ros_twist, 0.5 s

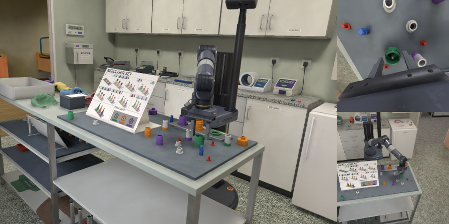R 588 354 62, 0 0 -100, 14 -99 0, 56. Base. Camera 1471 933 421, -73 -63 -25, -66 74 6

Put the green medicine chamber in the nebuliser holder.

twist: {linear: {x: 0.000, y: 0.000, z: 0.000}, angular: {x: 0.00, y: 0.00, z: 0.00}}
gripper: {position: 0.028}
cmd_vel: {linear: {x: 0.000, y: 0.000}, angular: {z: 0.000}}
